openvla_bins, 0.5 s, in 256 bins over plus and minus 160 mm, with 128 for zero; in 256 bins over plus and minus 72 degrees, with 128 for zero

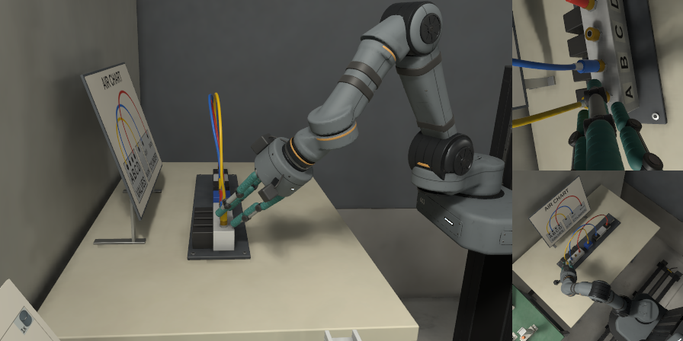R -54 87 957, -63 56 53, 72 19 66, 30. Camera 442, 3 -96 -28

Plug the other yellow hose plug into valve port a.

188 98 112 128 128 128 139
